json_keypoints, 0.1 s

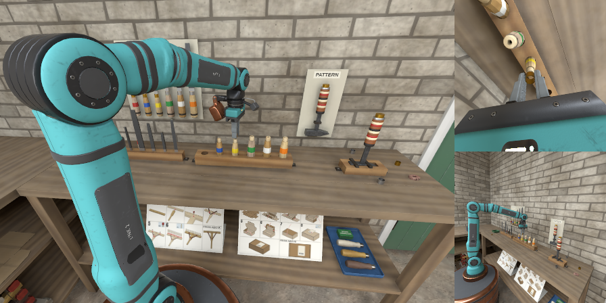R 445 -413 146, 0 0 -100, -78 63 0, 18. Camera -296 -140 507, 83 -26 -49, -31 -95 -1
{"arm": {"points": [445.5, -413.3, 265.5, 460.3, -425.1, 145.5, 430.5, -401.2, 145.6]}}

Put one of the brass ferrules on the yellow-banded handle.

{"arm": {"points": [444.7, -412.8, 253.2, 453.0, -419.5, 133.2, 437.1, -406.7, 133.1]}}
